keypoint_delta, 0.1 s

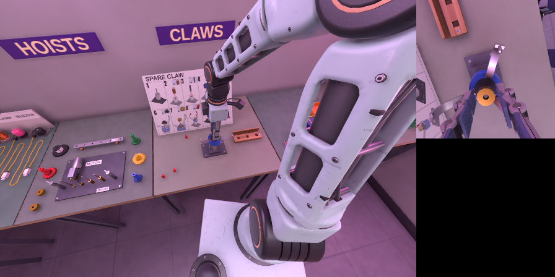R 28 523 390, 0 100 0, 18 0 -98, 36. Camera 1520, 0 83 56, 100 0 0

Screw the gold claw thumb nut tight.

R501501500474500488526500512
